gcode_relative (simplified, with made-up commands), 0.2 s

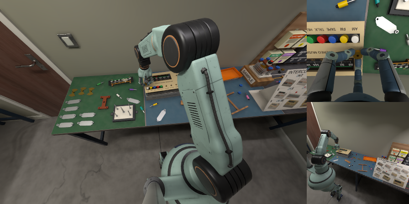R 534 216 129, -1 0 -100, 44 90 0, 18, tips 0 -16 146, 15 8 146, -15 10 146. Base. Head -5 60. Camera 35 205 713, 50 -4 -87, -9 -100 0

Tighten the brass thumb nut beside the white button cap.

G91 G1 X0.0 Y0.0 Z0.0 A-0.6 B-0.1 C-24.1 S3.2
